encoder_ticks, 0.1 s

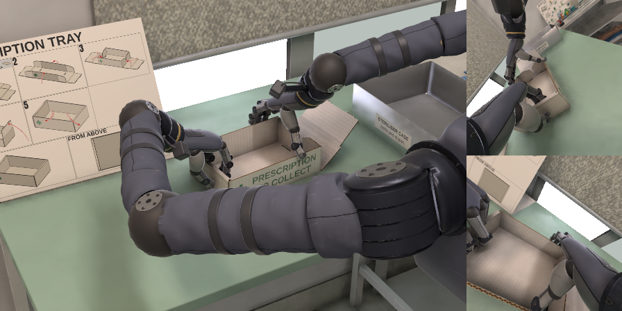R joints 91 19 -104 88 55 -59 85, 617 2 54, 0 14 -99, 100 1 0, 96, tips 15 -37 105, 21 129 107, 4 129 109, -12 128 107, -30 122 88. L joints 66 38 -66 66 114 -73 -71, 591 166 37, -2 -18 -98, -3 98 -18, 7, tips 15 -39 122, 23 -60 124, 5 -61 124, -10 -43 54, -22 -42 51. Torso joints 678. Base. Camera -473 782 882, 72 -44 -54, -53 -84 -1
3082,2262,859,3044,2674,1375,3016,96,15,-37,105,21,129,107,4,129,109,-12,128,107,-30,122,88,2796,2481,1299,2801,3346,1221,1240,7,15,-39,122,23,-60,124,5,-61,124,-10,-43,54,-22,-42,51,678,0,0,2048

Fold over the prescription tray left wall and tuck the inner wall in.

3080,2258,859,3033,2676,1378,3011,96,16,-40,102,21,129,107,5,128,108,-12,128,107,-30,122,88,2791,2466,1291,2773,3342,1212,1236,12,15,-36,122,23,-64,124,5,-65,124,-10,-43,55,-22,-42,51,677,0,0,2048
